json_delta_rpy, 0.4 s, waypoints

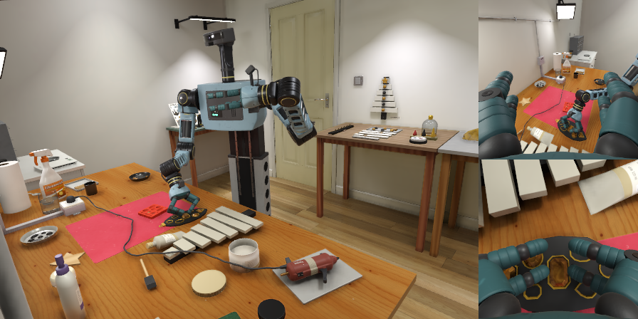R 504 9 23, 34 55 -77, 85 -52 0, 21, tips 19 -19 109, 19 19 109, -19 19 109, -19 -19 109. L 529 228 481, 13 -99 -7, -99 -12 -3, 112, tips 19 66 131, 19 -66 131, -19 -66 131, -19 66 131. Base. Camera 1343 714 568, -84 -45 -29, -45 89 -7

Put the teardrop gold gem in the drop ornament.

{"right": {"position": {"x": -0.5, "y": -0.3, "z": 27.1}, "rotation": {"roll": -0.1, "pitch": 0.0, "yaw": -0.1}, "thumb": {"thumb_x": 0.0, "thumb_y": -0.1, "thumb_z": -0.1}, "index": {"index_x": 0.0, "index_y": 0.1, "index_z": -0.1}, "middle": {"middle_x": 0.0, "middle_y": 0.1, "middle_z": -0.1}, "ring": {"ring_x": 0.0, "ring_y": 0.4, "ring_z": 0.2}}, "left": {"position": {"x": 0.0, "y": 0.1, "z": 0.0}, "rotation": {"roll": 0.1, "pitch": 0.1, "yaw": 0.0}}}
